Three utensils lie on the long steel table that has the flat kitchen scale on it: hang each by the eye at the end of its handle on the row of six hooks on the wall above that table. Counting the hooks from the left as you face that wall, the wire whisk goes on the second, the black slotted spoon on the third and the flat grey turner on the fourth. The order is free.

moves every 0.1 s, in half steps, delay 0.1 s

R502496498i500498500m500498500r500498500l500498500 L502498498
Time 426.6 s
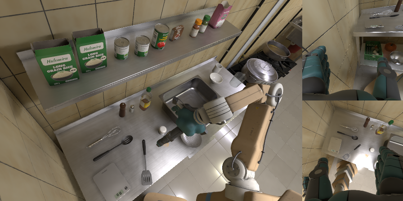C554 R557668330470594518557502582156t500404681i543593684m514593684r486593684l457593684e649618355 L556798171427543553563512577156t500597680i543407683m514407683r486407683l457407683e676731135

Rt500494495i500502498m500502498r500502498l500502498
Rt500494496i500487505m500487505r500487505l500487505
Rt500494495i500487504m500487504r500487504l500487504
Rt500500499i500486504m500486504r500486504l500486504
Rt500503500i500486503m500486503r500486503l500486503
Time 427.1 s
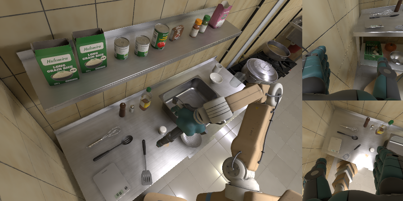C554 R557668331470594518557502582156t500400677i543584687m514584687r486584687l457584687e649619355 L556798171427543553563512577156t500597680i543407683m514407683r486407683l457407683e676731135

Rt500506502i500486503m500486503r500486503l500486503
Rt500507502i500486503m500486503r500486503l500486503
Rt500507502i500486502m500486502r500486502l500486502
Rt500507501i500486501m500486501r500486501l500486501
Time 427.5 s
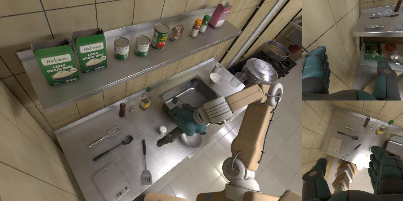C554 R557668331470594518557502582138t500404678i543568690m514568690r486568690l457568690e649619355 L556798171427543553563512577156t500597680i543407683m514407683r486407683l457407683e676731135

Rt500507501i500486501m500486501r500486501l500486501
Rt500508501i500486500m500486500r500486500l500486500
Rt500508501i500486500m500486500r500486500l500486500
Rt500508500i500486499m500486499r500486499l500486499
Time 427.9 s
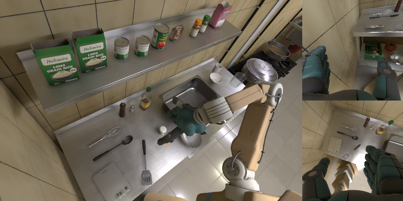C554 R557668331470594518557502582113t500412680i543551691m514551691r486551691l457551691e649618355 L556798171427543553563512577156t500597680i543407683m514407683r486407683l457407683e676731135

Rt500508501i500486499m500486499r500486499l500486499
R503496495t500509500i500486498m500486498r500486498l500486498
R503494493t500509500i500486498m500486498r500486498l500486498
Ri500487497m500487497r500487497l500487497
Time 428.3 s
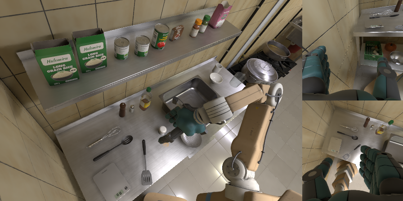C554 R557668330470594518557502582087t500421681i543534690m514534690r486534690l457534690e649618355 L556798171427543553563512577156t500597680i543407683m514407683r486407683l457407683e676731135

R503496495i500487497m500487497r500487497l500487497
Ri500487496m500487496r500487496l500487496
Ri500487496m500487496r500487496l500487496
Ri500489496m500489496r500489496l500489496
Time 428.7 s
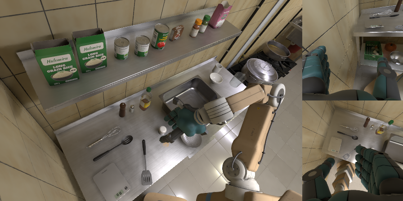C554 R557668330470594518557502582065t500427680i543518687m514518687r486518687l457518687e650617354 L556798170427543553563512577156t500597680i543407683m514407683r486407683l457407683e676731135

R504502497i500491496m500491496r500491496l500491496e500506502 L502504498
R504512497i500494497m500494497r500494497l500494497e500518502 L502514498e500516500
R502524498i500495497m500495497r500495497l500495497e500530500 L500526498e500528500
R502536498i500496497m500496497r500496497l500496497e498540502 L500536500e500538500
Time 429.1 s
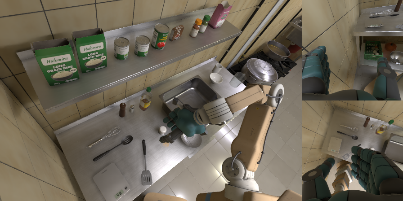C554 R557670330470594518557502582052t500428680i543505682m514505682r486505682l457505682e650621354 L556800170427543553563512577156t500597680i543407683m514407683r486407683l457407683e676735135

R502546498i500497497m500497497r500497497l500497497e494552509 L502546500e498544502
R502550498i500497497m500497497r500497497l500497497e489562516 L502552498e497548505
R502544498i500497497m500497497r500497497l500497497e494552509 L500544498e498544500
R504538497i500497497m500497497r500497497l500497497e498544502 L502540498e500542500
